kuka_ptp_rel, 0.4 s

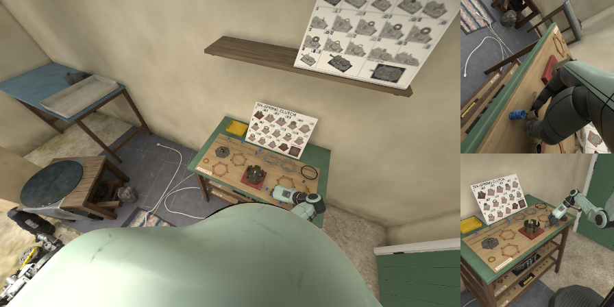R joints 32 6 86 43 -97 -126, 479 -98 33, 37 3 -93, -1 100 3, 12, tips 19 34 149, 21 78 150, 8 53 89, -13 48 79. Torso joints 770. Base. Camera 54 20 926, 53 25 -81, 43 -90 0

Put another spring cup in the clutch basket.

PTP_REL {A1 0.28, A2 0.17, A3 -0.19, A4 -0.02, A5 -0.18, A6 -0.21}
GRIP(8.8)
SET_thumb({thumb_x 0.4, thumb_y 5.4, thumb_z -1.0})
SET_index({index_x 0.1, index_y -3.5, index_z -1.1})
SET_ring({ring_x 0.1, ring_y -0.1, ring_z -1.2})
